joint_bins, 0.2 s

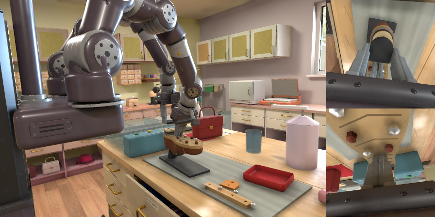R joints -14 22 65 63 60 34 -123, 443 19 945, 5 51 -86, -100 8 -1, 4. L joints -15 36 15 100 0 29 -79, 445 85 991, 0 0 -100, 100 -8 0, 42. Torso joints 809. Base. Camera -96 -712 1178, 53 83 -14, 84 -54 -5

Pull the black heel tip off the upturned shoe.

128 128 128 128 128 128 128 19 128 126 127 129 128 130 128 87 128 128 128 128
